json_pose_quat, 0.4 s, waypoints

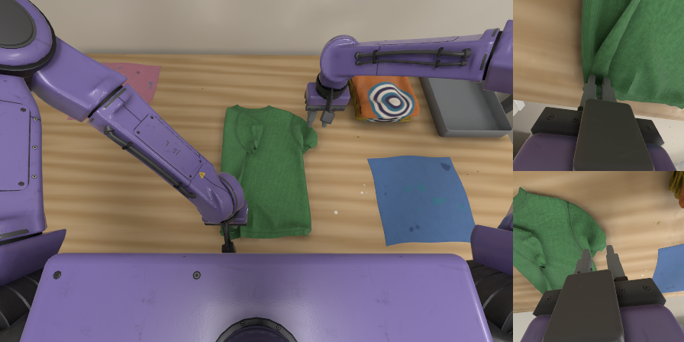R 510 -168 92, 0 0 -100, -1 -100 0, 30. L 244 68 19, -1 0 -100, -1 -100 0, 13. Base. Head 0 66. Camera 109 -1 653, 41 0 -91, 0 -100 0
{"right": {"position": [0.510, -0.168, 0.092], "rotation": [0.001, 1.000, -0.004, -0.001], "gripper": 0.030}, "left": {"position": [0.244, 0.068, 0.019], "rotation": [0.002, 1.000, -0.004, -0.003], "gripper": 0.013}, "base": [0.000, 0.000, 0.000], "head": [0.002, 1.153]}

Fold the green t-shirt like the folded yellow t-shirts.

{"right": {"position": [0.510, -0.167, 0.093]}, "left": {"position": [0.245, 0.091, 0.017], "rotation": [0.001, 1.000, -0.004, -0.008], "gripper": 0.014}, "head": [0.002, 1.151]}
